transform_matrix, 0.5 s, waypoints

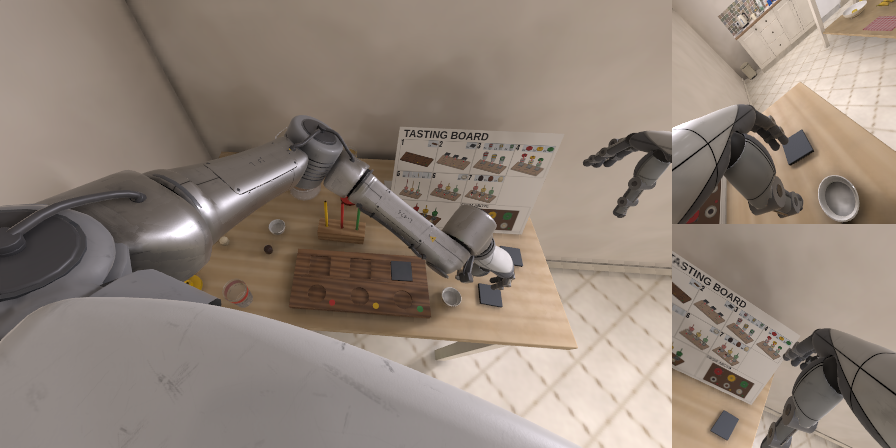R 612 -344 332, 0 0 -100, 98 19 0, 104, tips 9 -10 133, 25 112 135, 6 113 135, -11 113 131. L 463 -233 74, -1 1 -100, -21 98 2, 70, tips 12 -8 134, 25 -94 135, 7 -94 135, -11 -43 71. Base. Head 21 58. Camera 120 21 726, 49 19 -85, 35 -94 0
right matrix: -0.185 0.983 0.000 0.612 0.983 0.185 0.000 -0.344 0.000 0.001 -1.000 0.332; gripper: 0.104; thumb: 0.009 -0.010 0.133; index: 0.025 0.112 0.135; middle: 0.006 0.113 0.135; ring: -0.011 0.113 0.131
left matrix: -0.978 -0.208 -0.006 0.463 -0.208 0.978 0.014 -0.233 0.003 0.015 -1.000 0.074; gripper: 0.070; thumb: 0.012 -0.008 0.134; index: 0.025 -0.094 0.135; middle: 0.007 -0.094 0.135; ring: -0.011 -0.043 0.071
base: 0.000 0.000 0.000
head: 0.361 1.017

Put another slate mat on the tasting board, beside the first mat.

right matrix: -0.185 0.983 0.001 0.612 0.983 0.185 0.002 -0.345 0.001 0.001 -1.000 0.332; middle: 0.007 0.113 0.135
left matrix: -0.985 -0.173 0.002 0.469 -0.173 0.985 0.003 -0.295 -0.003 0.003 -1.000 0.070; middle: 0.007 -0.095 0.135
head: 0.359 1.015
